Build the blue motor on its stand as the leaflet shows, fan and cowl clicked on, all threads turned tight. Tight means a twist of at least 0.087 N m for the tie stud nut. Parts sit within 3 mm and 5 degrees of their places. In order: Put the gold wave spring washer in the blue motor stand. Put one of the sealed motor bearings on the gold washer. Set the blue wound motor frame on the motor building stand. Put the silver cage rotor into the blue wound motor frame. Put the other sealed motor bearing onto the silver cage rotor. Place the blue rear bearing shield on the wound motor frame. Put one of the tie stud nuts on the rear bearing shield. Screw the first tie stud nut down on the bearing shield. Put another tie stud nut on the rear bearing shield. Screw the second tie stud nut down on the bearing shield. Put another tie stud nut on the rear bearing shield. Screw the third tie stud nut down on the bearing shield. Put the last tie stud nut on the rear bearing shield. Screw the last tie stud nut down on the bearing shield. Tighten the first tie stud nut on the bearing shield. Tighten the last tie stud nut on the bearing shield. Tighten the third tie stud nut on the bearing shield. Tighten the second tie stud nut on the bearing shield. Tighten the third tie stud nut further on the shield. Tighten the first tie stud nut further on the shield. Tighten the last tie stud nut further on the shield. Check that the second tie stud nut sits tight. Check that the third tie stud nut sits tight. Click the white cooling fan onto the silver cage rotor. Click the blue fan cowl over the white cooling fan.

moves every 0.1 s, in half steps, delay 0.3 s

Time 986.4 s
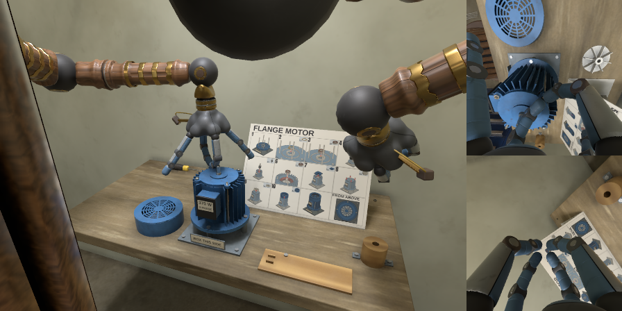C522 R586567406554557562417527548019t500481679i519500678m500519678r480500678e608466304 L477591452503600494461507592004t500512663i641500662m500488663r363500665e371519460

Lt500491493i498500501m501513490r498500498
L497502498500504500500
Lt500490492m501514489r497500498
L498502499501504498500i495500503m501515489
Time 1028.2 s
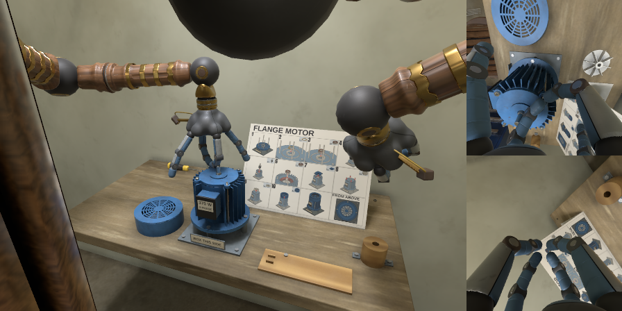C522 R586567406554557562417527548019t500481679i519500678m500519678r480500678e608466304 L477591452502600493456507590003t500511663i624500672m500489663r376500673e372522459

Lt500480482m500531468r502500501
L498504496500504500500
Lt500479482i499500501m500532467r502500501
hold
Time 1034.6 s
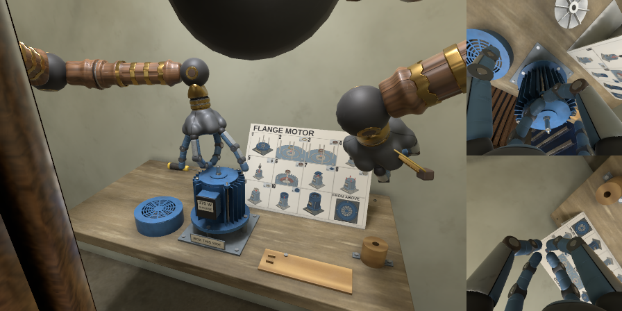C522 R586567406554557562417527548019t500481679i519500678m500519678r480500678e608466304 L477591452512599488549504587003t500511663i616500677m500489663r384500677e365518459

L498504499500502500500
hold
hold
hold
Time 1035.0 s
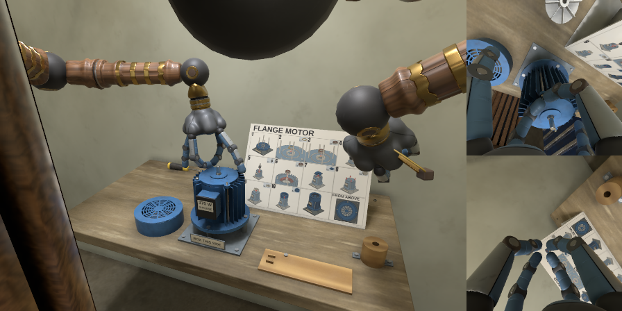C522 R586567406554557562417527548019t500481679i519500678m500519678r480500678e608466304 L477591452512598487559503581003t500511663i616500677m500489663r384500677e364518459

hold
hold
hold
L498504499499512497500e503496502
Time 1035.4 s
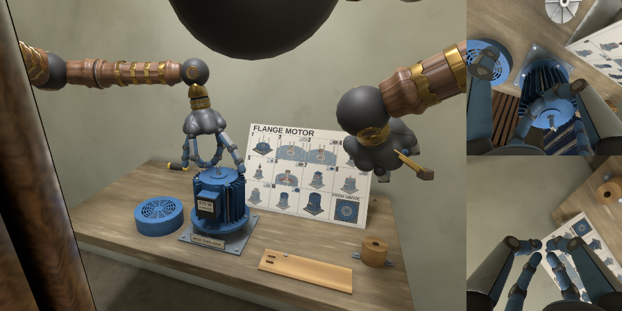C522 R586567406554557562417527548019t500481679i519500678m500519678r480500678e608466304 L477591452512598487559504580003t500511663i616500677m500489663r384500677e364518459

L498504499499524497500
L500504500499528497500
L500504500499526497500
L500504500499518497500
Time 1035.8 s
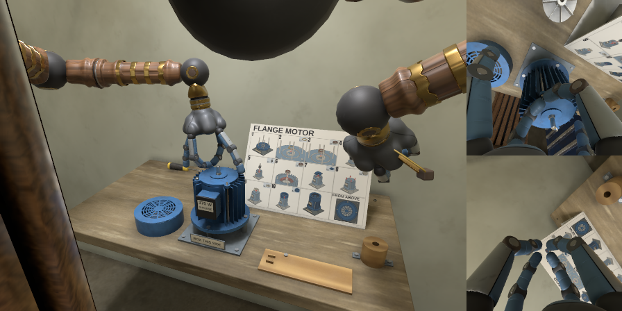C522 R586567406554557562417527548019t500481679i519500678m500519678r480500678e608466304 L477591452512598486564503577003t500511663i616500677m500489663r384500677e364517459

hold
hold
hold
hold
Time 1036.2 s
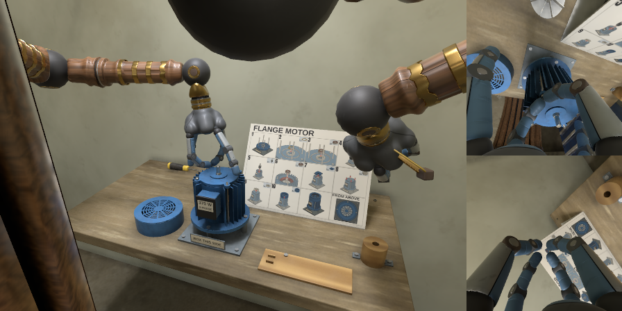C522 R585567406554557562417527548019t500481679i519500678m500519678r480500678e608466304 L477591452511598483575503566003t500511664i616500677m500489663r384500677e365517460

hold
L498504499501512498500
L500504500501524498500
L500504500499528497500
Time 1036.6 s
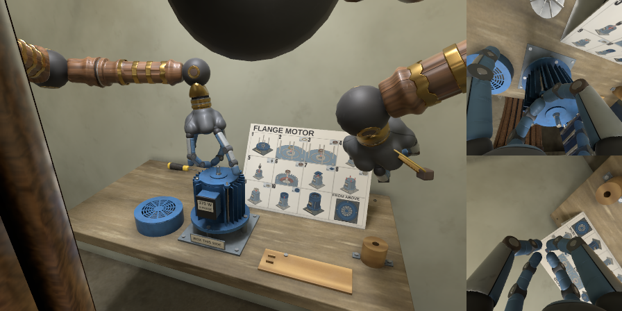C522 R585567406554557562417527548019t500481679i519500678m500519678r480500678e608466304 L477591452511598483575503566003t500511664i616500677m500489663r384500677e365517460

L500504500499526497500
L500504500501516498500
L501504498501508498500
hold
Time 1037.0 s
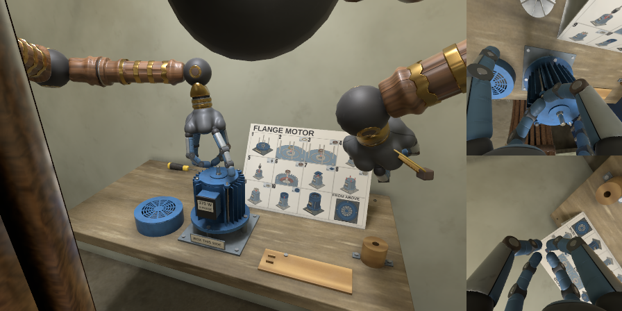C522 R585567406554557562417527548019t500481679i519500678m500519678r480500678e608466304 L477591452510598482584502554004t500511664i616500677m499488663r384500677e366516460

hold
L501504498501512498500
L501504498501524498500e512494503
L501504498501528498500
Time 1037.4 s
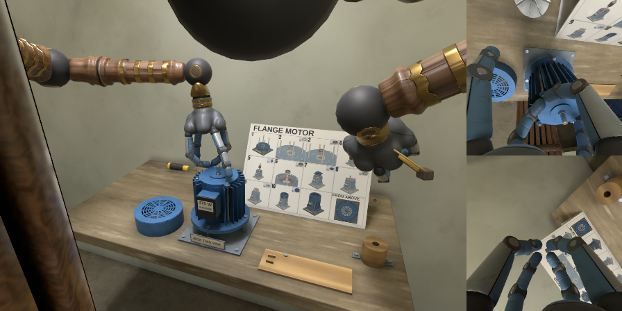C522 R585567406554557562417527548019t500481679i519500678m500519678r480500678e608466304 L477591452509598482587501549004t500511664i616500677m498488664r384500677e367516460

L501506498499526497500m504536459
L501506496499518497500
L501504496
hold
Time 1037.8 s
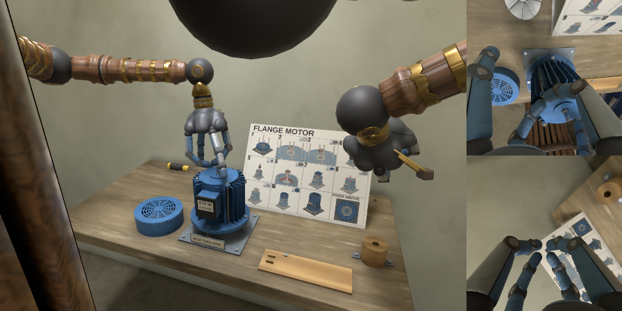C522 R585567406554557562417527548019t500481679i519500678m500519678r480500678e608466304 L477591452507598481594500535004t500511664i616500677m497488664r384500677e368514461

hold
L501504496500512500500
L501504496501524498500
L501504496501528498500e518492505
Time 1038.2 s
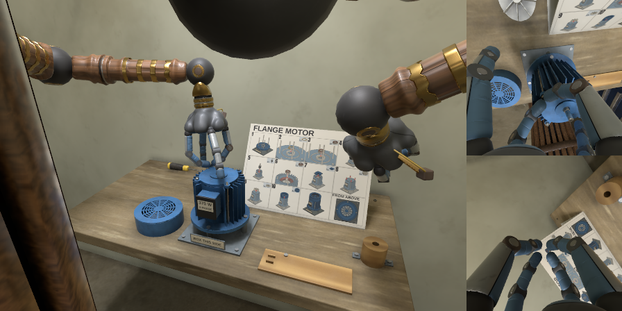C522 R585567406554557562417527548019t500481679i519500678m500519678r480500678e608466304 L477591452507598481595499531004t500512664i616500677m496488664r384500677e368514461

L502504494501528498500t499477478m507536458
L502504494501518498500
hold
Lt499477478m509536458
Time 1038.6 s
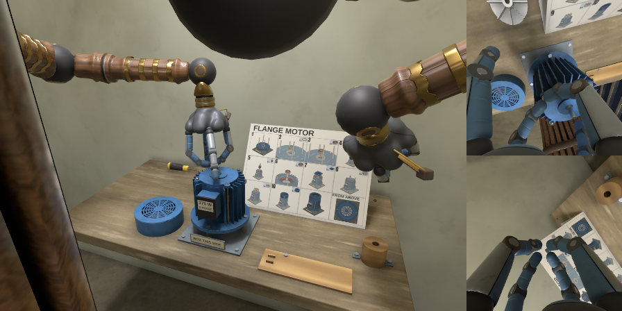C522 R585567406554557562417527548019t500481679i519500678m500519678r480500678e608466304 L477591452505598480599499515004t500511664i616500677m495488664r384500677e370513461

hold
L498498499500500500500t499477478
Lt498477478m509536458
Lt499477478m510536458
Lt498477478
L498498499t498477478
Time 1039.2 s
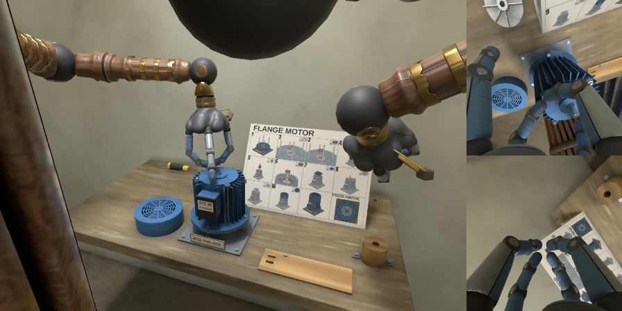C522 R586567406554557562417527548019t500481679i519500678m500519678r480500678e608466304 L477591452504598480599498511004t500512664i616500677m495488664r384500677e370512462

Lt498477478
Lt498477478
Lt498477478m511536458
Lt498478479m509536458
Lt499489491m506520483
Lt500500499m499500500
Lt500501500m500499500
Lt500502500m500498500
Lt500503500m500497500
Lt500504500m500496500
Lt500508499i515500492m502492499r485500492
Lt500507499i522500487m503492499r483500491
Li522500486m503494499r483500490
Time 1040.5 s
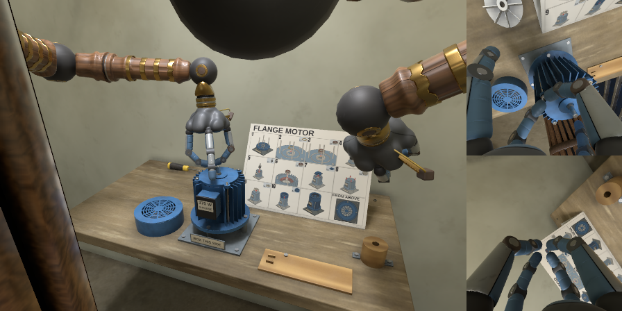C522 R586567406554557562417527548019t500481679i519500678m500519678r480500678e608466304 L477591452504598480599498510008t500514664i616500677m495487664r384500677e370512462

Li514500489m503497500r484500489
Li510500492r487500490
Lm501500500r491500492
Li504500497
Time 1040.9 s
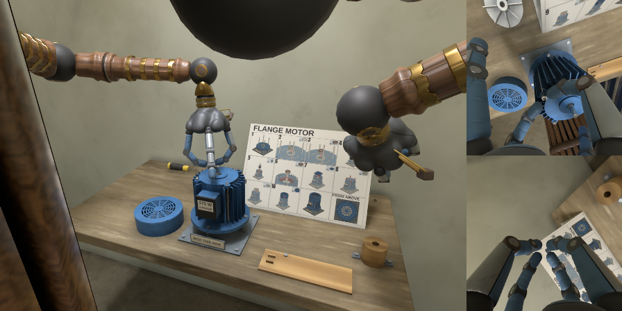C522 R586567406554557562417527548019t500481679i519500678m500519678r480500678e608466304 L477591452504598480599498510023t500521663i635500666m498479663r368500669e370512462

Li501500499r495500496
Lr495500496
hold
Li503500497r497500497
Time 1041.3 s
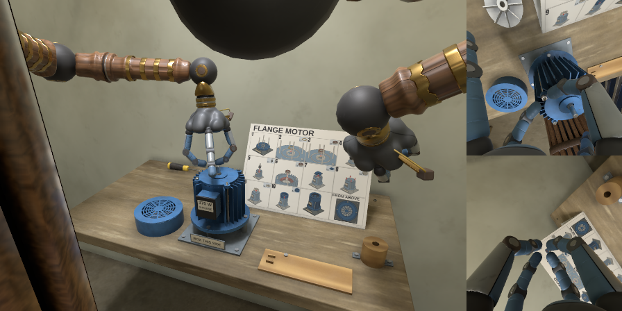C522 R586567406554557562417527548019t500481679i519500678m500519678r480500678e608466304 L477591452504598480599498510024t500522663i645500658m500478663r359500662e370512462

Rt500494503i509500504m500506503r492500504
Rt500473508i531500509m500526508r461500510
Rt500441508i587500502m500557507r420500504
Rt500427500i610500480m500577499r399500485
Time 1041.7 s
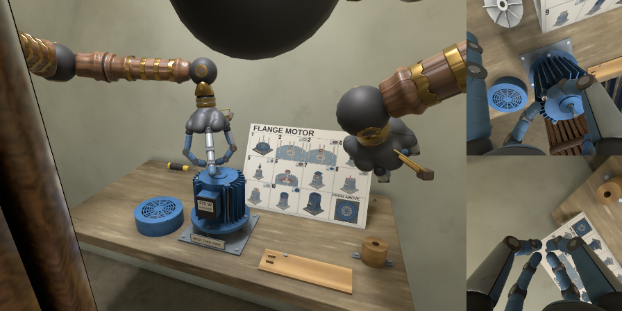C522 R586567406554557562417527548019t500481679i519500678m500519678r480500678e608466304 L477591452504598480599498510024t500522663i643500660m500478663r355500658e370512462

Rt500448496i590500471m500557496r420500477
Rt500467492i544500477m500534494
Rt500485494i518500487m500518494r482500488
Ri508500493r490500492
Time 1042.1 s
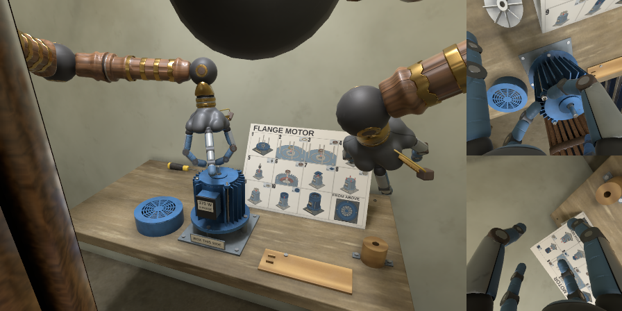C522 R586567406554557562417527548127t500424688i596500685m500571687r408500686e608466304 L477591452504598480599498510024t500522663i643500660m500478663r354500657e370512462

Rt500496498r491500492
Rm500502499r492500493
Rt500501500m500499500
R507498504497498498500t500511500m500493500 L497482498
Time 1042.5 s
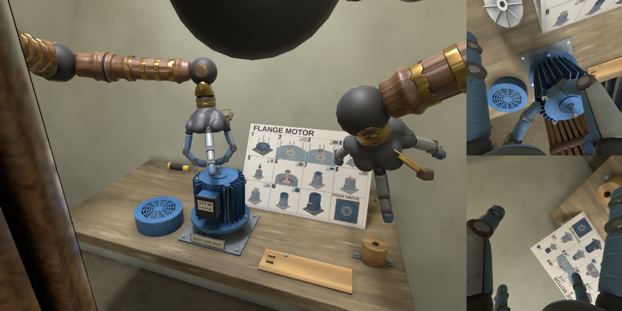C522 R586567406554557562417527548196t500392679i645500659m500608680r362500664e608466304 L477591452504598480599498510024t500522663i643500660m500478663r354500657e370512462

R522498517494496494500t500513500m500488500e499492509 L498456496
R536498526491494492500t500511500m500488500e500498500 L484440502506488502500
R542500530486492493500t500507500m500489500e497486508 L465438510514468504500
R551496536481490492500t500505500m500489500e495472516 L439450520521448504500
